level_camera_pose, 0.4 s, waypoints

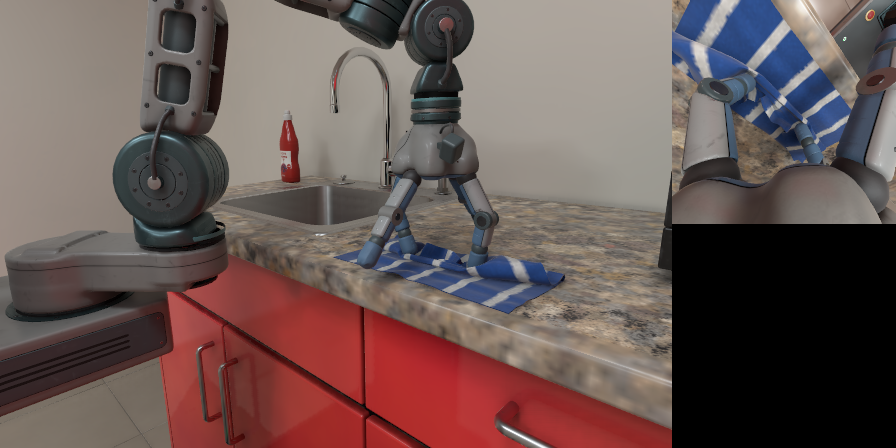R 122 164 544, 0 100 0, -68 0 74, 79, tips 0 -62 161, 124 0 138, 0 36 160, -124 0 138. Camera 1096, -1 23 97, 100 3 0
R530541386500600500432500574079t500500500i500500500m500500500r500500500

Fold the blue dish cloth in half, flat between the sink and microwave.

R531538386500600500432500574111t500503495m500536493
